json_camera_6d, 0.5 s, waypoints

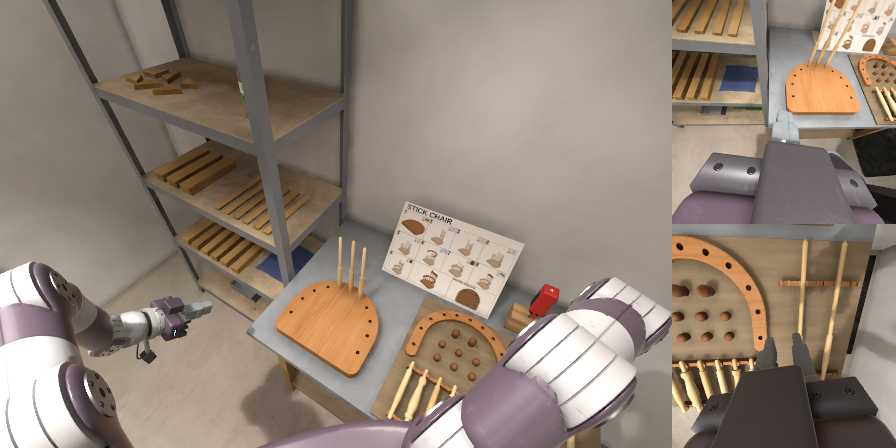R 548 389 799, 13 66 74, 93 18 -33, 25. L -342 220 790, 53 -1 85, 75 48 -46, 0. Base. Camera 1777, 0 -73 -69
{"right": {"position": [0.548, 0.389, 0.799], "rotation": [0.350, -0.728, 0.590, 0.927, 0.180, -0.329], "gripper": 0.025}, "left": {"position": [-0.342, 0.220, 0.790], "rotation": [0.399, -0.879, -0.262, 0.749, 0.477, -0.459], "gripper": 0.000}, "base": [0.000, 0.000, 0.000]}

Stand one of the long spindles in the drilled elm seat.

{"right": {"position": [0.649, 0.510, 0.812], "rotation": [0.536, -0.584, 0.610, 0.825, 0.207, -0.526], "gripper": 0.025}, "left": {"position": [-0.341, 0.220, 0.791], "rotation": [0.399, -0.879, -0.262, 0.750, 0.477, -0.459], "gripper": 0.000}, "base": [0.000, 0.000, 0.000]}
